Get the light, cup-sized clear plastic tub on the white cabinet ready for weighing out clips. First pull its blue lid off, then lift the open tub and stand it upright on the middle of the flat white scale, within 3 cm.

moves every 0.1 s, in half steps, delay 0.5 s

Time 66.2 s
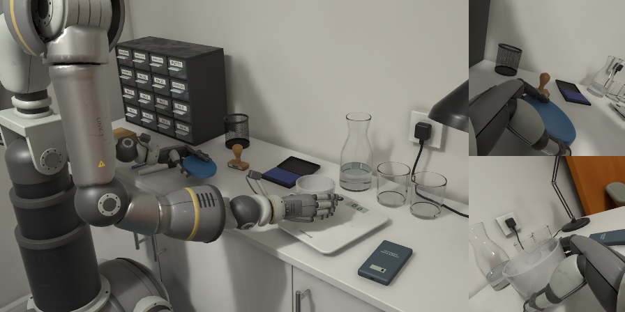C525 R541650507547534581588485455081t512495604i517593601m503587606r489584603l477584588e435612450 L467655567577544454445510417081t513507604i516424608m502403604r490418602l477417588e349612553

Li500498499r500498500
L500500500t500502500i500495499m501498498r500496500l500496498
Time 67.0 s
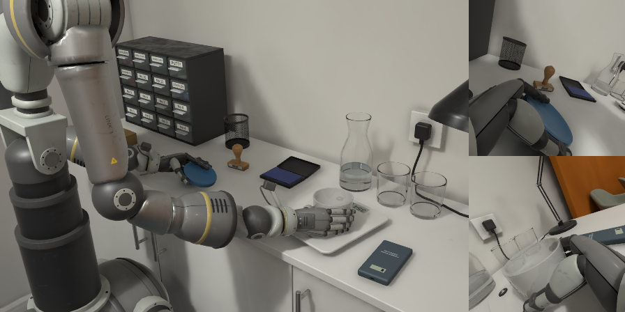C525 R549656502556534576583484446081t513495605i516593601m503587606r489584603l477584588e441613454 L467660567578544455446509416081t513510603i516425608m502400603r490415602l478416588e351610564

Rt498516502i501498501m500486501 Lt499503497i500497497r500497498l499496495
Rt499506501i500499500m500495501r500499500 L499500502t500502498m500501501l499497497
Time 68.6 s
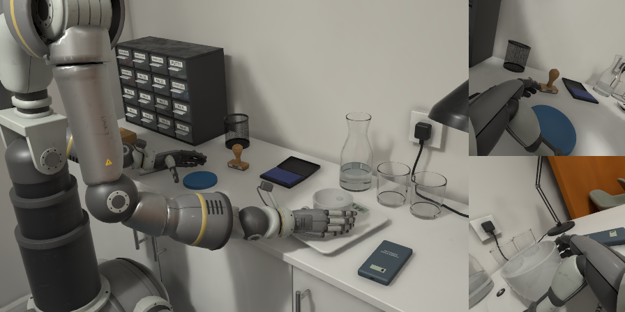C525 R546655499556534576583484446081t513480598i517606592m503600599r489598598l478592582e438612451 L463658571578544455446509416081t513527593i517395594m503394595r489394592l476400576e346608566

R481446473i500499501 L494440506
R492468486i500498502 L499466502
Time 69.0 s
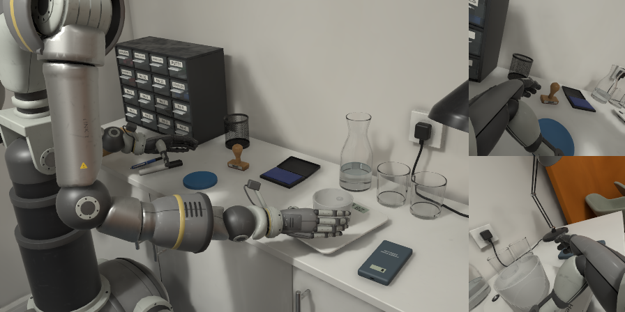C525 R538645487556534576583484446081t513474594i517610590m503606595r489606592l476601575e422610443 L457643574578544455446509416081t513527593i517395594m503394595r489394592l476400576e339611544

Ri500497502
hold
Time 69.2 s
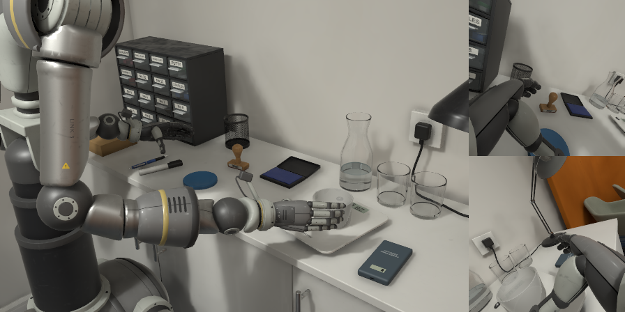C525 R535639484556534576583484446081t513473594i517610590m503606595r489606592l476601575e419610443 L455636575577544455446509416081t513527593i517395594m503394595r489394592l476400576e339612541

hold
hold
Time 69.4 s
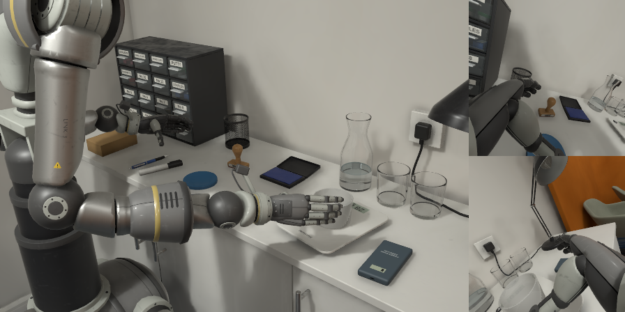C525 R534635482556534576583484446081t513473593i517609591m503606595r489606592l476601575e416609443 L455632575578544455446509416081t513527593i517395594m503394595r489394592l476400576e339612539

hold
hold
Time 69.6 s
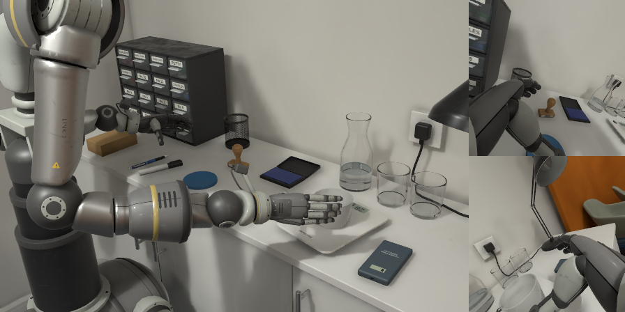C525 R534635482556534576583484446081t513473593i517607592m503606595r489606592l475601575e416609443 L455632575578544455446509416081t513527593i517395594m503394595r489394592l476400576e339612539

hold
hold
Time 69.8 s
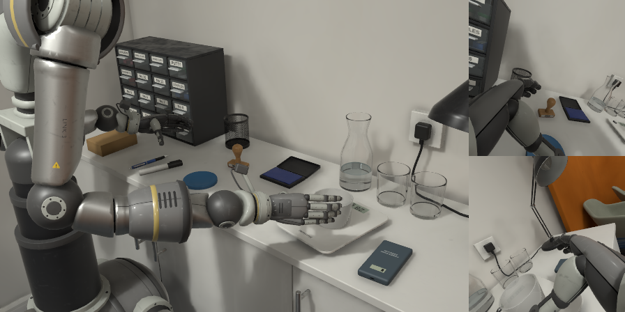C525 R534635482556534576583484446081t513473593i517606593m503606595r489606592l475601575e416609443 L455632575578544455446509416081t513527593i517395594m503394595r489394592l476400576e339612539

hold
hold
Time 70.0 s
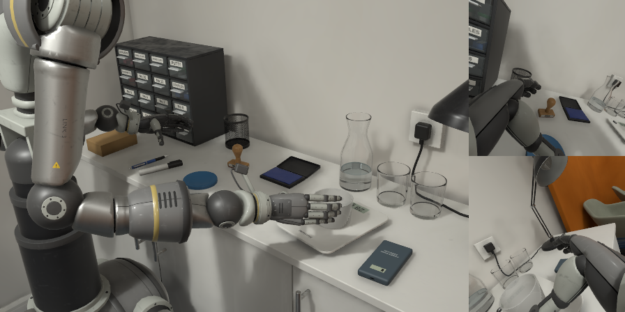C525 R534635482556534576583484446081t513473593i517605594m503606595r489606592l475601575e416609443 L455632575578544455446509416081t513527593i517395594m503394595r489394592l476400576e339612539

hold
hold
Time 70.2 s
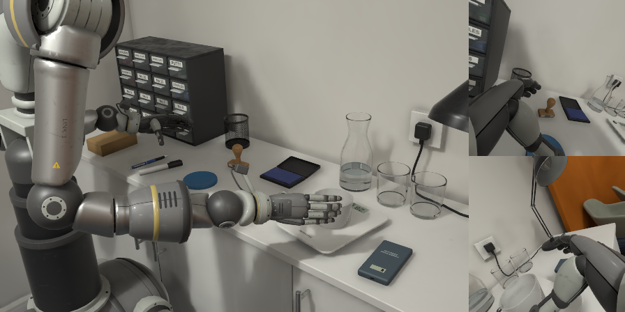C525 R534635482556534576583484446081t513473593i517605594m503606595r489606592l475601575e416609443 L455632575578544455446509416081t513527593i517395594m503394595r489394592l476400576e339612539

hold
hold
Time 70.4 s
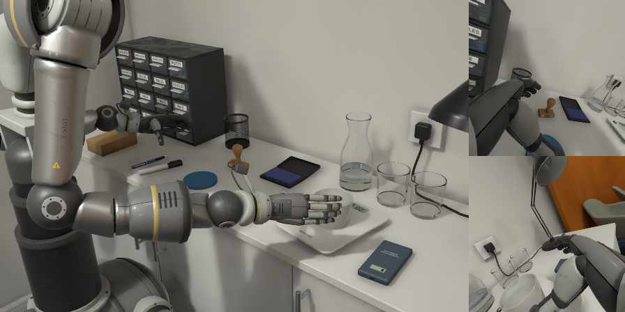C525 R534635482556534576583484446081t513473593i517605594m503606595r489606592l475601575e416609443 L455632575578544455446509416081t513527593i517395594m503394595r489394592l476400576e339612539

done
